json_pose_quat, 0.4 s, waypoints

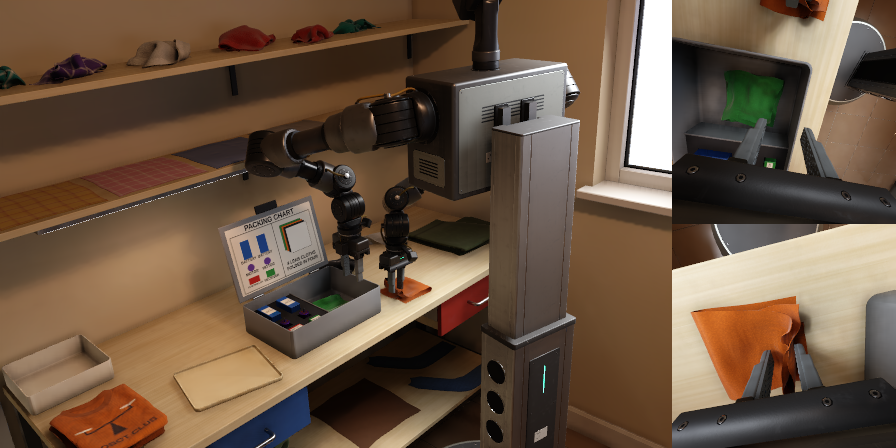R 398 41 805, -2 6 -100, -23 97 6, 29. L 338 232 932, 0 0 -100, -99 -16 0, 46. Base. Camera -1107 1077 1746, 81 -45 -36, -51 -86 -7
{"right": {"position": [0.398, 0.041, 0.805], "rotation": [0.004, 0.115, -0.993, -0.031], "gripper": 0.029}, "left": {"position": [0.338, 0.232, 0.932], "rotation": [0.001, 0.761, -0.649, 0.002], "gripper": 0.046}, "base": [0.000, 0.000, 0.000]}

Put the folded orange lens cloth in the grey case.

{"right": {"position": [0.387, 0.089, 0.809], "rotation": [0.009, 0.114, -0.990, -0.086], "gripper": 0.037}, "left": {"position": [0.338, 0.233, 0.932]}}
